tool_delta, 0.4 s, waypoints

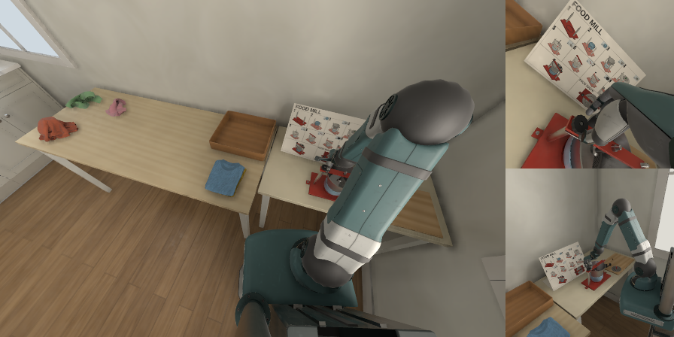R 368 688 475, 0 100 -1, 44 1 90, 20, tips 7 21 124, 15 69 125, 7 43 74. Base. Head 2 56. Camera 864, 0 83 55, 100 0 0

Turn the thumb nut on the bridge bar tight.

R528474500500500494493t512508499i500500500m500500500 B500500501 E500500
